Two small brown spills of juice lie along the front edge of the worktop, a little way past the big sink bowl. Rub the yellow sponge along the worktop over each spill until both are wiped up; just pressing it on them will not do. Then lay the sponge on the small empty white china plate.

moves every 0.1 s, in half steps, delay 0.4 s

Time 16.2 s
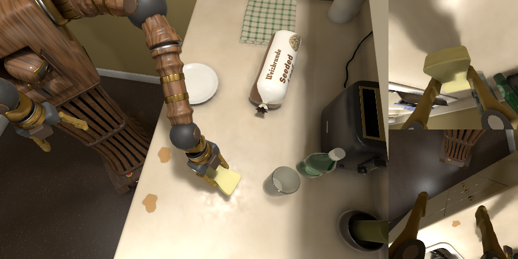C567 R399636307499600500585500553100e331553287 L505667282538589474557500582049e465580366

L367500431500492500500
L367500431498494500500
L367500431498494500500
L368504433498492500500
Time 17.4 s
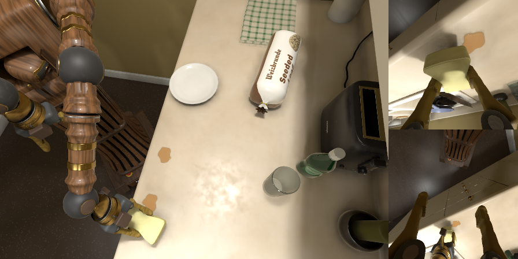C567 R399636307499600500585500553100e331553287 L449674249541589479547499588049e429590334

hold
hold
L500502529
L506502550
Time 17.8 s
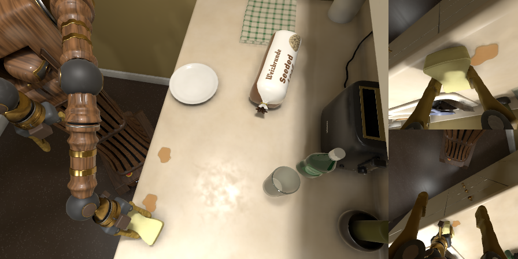C567 R399636307500600500585500553100e331553287 L447681248542588478547500588049e425597332

L513502575
L519504594
L524504605e553464528
L524504607
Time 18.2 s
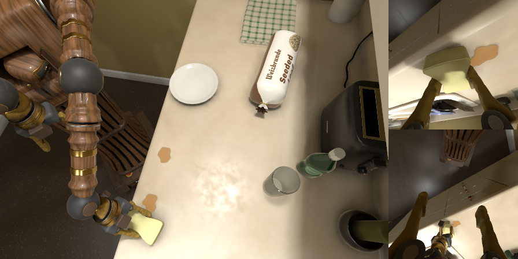C567 R399636307500600500585500553100e331553287 L447681249542588478547500588049e425596332

L522504598
L517504580
L504504538
R498498502 L490504492
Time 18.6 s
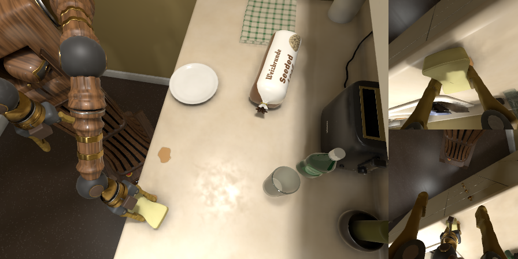C567 R399636307500600500585500553100e331553287 L450681262542588477548500588049e432585336

L480504451
L471504426
L467502419
L470502435
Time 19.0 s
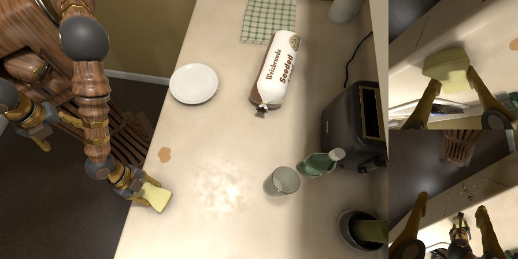C567 R399636307500600500585500553100e331553287 L453681272541588477548501588049e437577340

L484502481
L500502531e515522503
L513504573e539490521
L523504601
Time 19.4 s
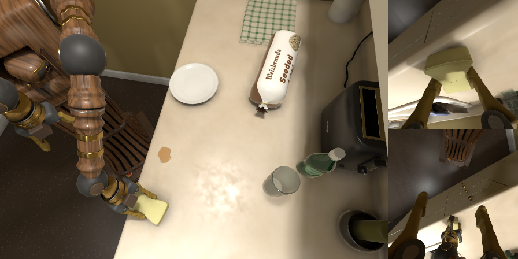C567 R399636307500600500585500553100e331553287 L449681261542588479547499588049e432584336

L529504619
L530504627
L531504630
L531506632e545474538
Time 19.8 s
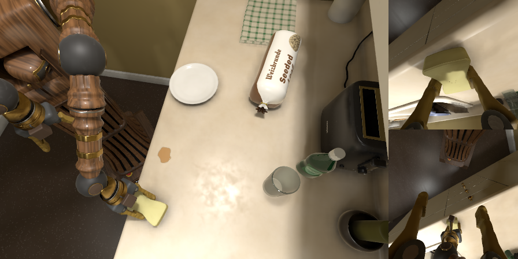C567 R399636307500600500585500553100e331553287 L449681264541588478547500588049e433584336

L531506632e549482539
L531506632
L531506632
L531506630
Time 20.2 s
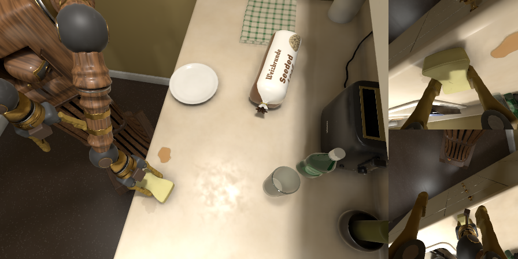C567 R399636307500600500585500553100e331553287 L454681282541588477548500588049e438573343

L529506619
L523506599
L509506551
L494506501
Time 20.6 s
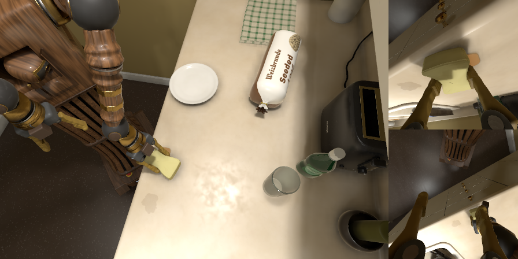C567 R399636307500600500585500553100e331553287 L459681300541588477548501588049e445566351

L481506457
L471504428
L469504421
L472504432
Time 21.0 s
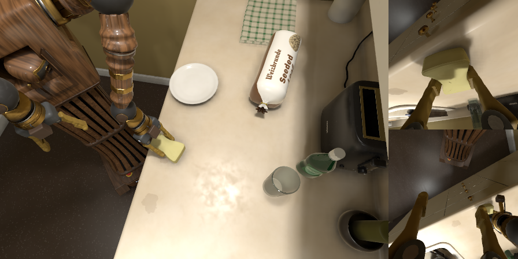C567 R399636307500600500585500553100e331553287 L462681312541588477548501588049e452564359

L485504477
L501504524
L514504569
L524504595
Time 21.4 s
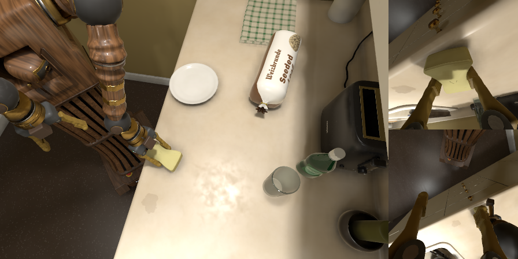C567 R399636307500600500585500553100e331553287 L459681302542588478547499588049e447565353

L526494605
L525478601
L520446586
L517418574
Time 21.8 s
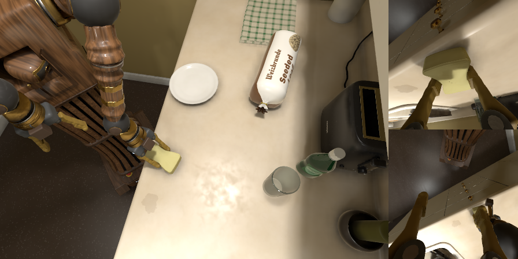C567 R399636307500600500585500553100e331553287 L459681304541588477548500588049e446564352

L523420583
L531438600
L533462601
L530480588
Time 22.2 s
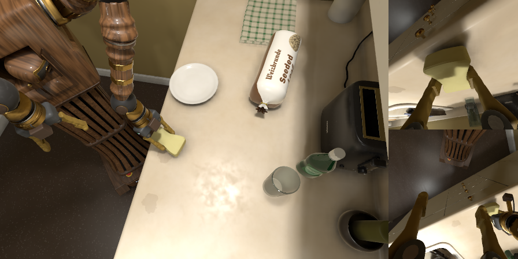C567 R399636307499600500585500553100e331553287 L463676319541588477548500588049e453560362

L518490560
L509496535
hold
hold
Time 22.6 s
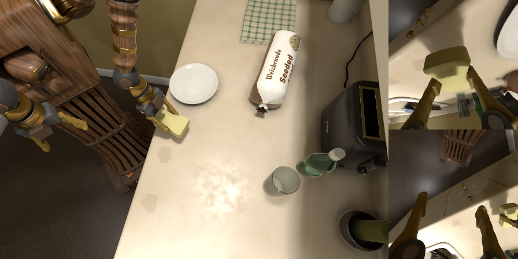C567 R399636307499600500585500553100e331553287 L468667332541588477548501588049e456550378

hold
hold
hold
hold
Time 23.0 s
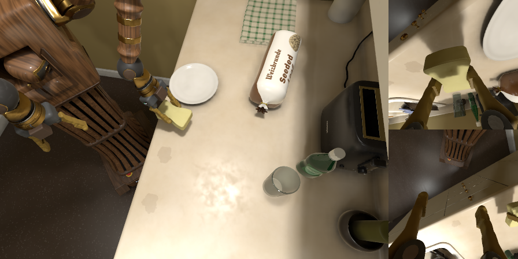C567 R399636307499600500585500553100e331553287 L470666338541588478548500588049e459549385

L497500507
hold
L497502507500498500500
hold
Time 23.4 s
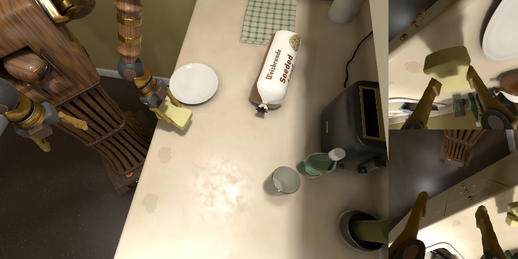C567 R399636307499600500585500553100e331553287 L470666338541588478548500588049e459549385

hold
L499500506
hold
hold
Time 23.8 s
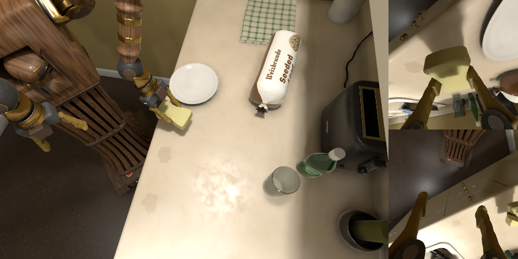C567 R399636307499600500585500553100e331553287 L470666338541588478547500588049e459549385

L508500529500496500500
L518500556500492500500e506504511
L533498591500486500500
L545498617500480500500
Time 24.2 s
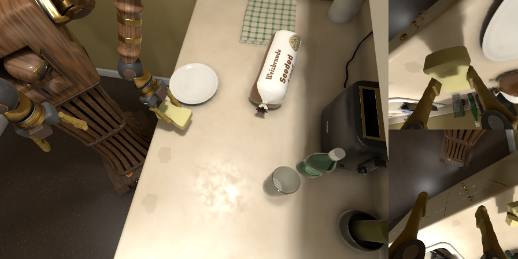C567 R399636307499600500585500553100e331553287 L470666338541588478547500588049e459549385

L550500635502476500500
L552502644502474500500e515504583
L550506645502472498500e510506576
L548514641502472498500
